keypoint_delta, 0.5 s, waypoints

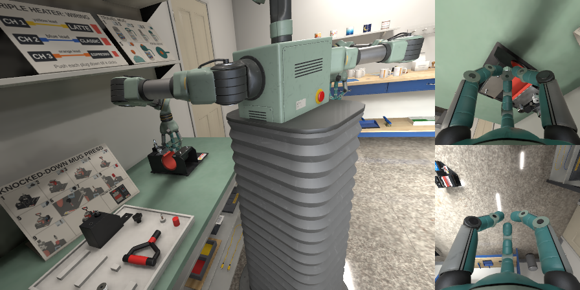R 611 277 1123, 0 100 0, -57 0 82, 14, tips 0 -15 147, 13 8 146, -13 7 146. L -284 376 970, 0 100 0, -73 0 -68, 18, tips 0 17 146, 16 -9 146, -14 -8 145. Base. Camera 1372, -6 38 92, 99 15 0

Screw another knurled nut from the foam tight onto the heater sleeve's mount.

R501502504503500496498500504t500500500i500501500m500501500 L502500504509500508488501489t500489495i484511490m515508492 B517465500
